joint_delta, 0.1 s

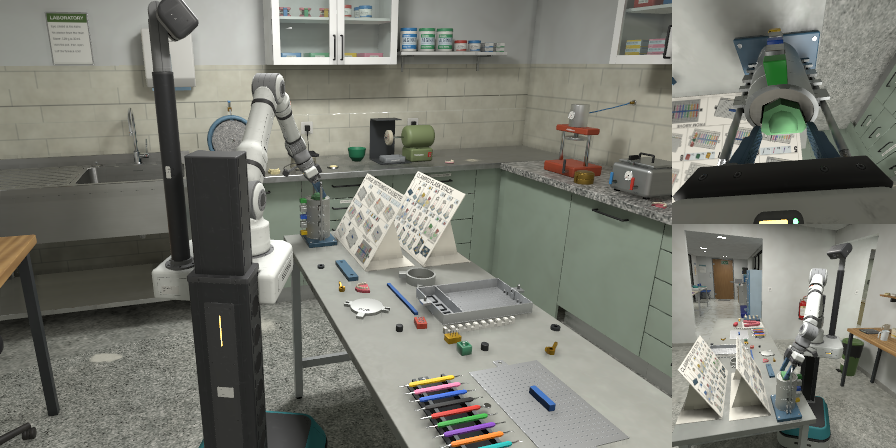R joints 5 35 98 -39 39 -89, 655 -141 204, 18 -41 -89, 92 39 1, 64. Torso joints 558. Base. Camera -1371 -449 713, 95 11 -30, 12 -99 0

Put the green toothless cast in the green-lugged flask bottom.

R501500501512500491490 B500500500
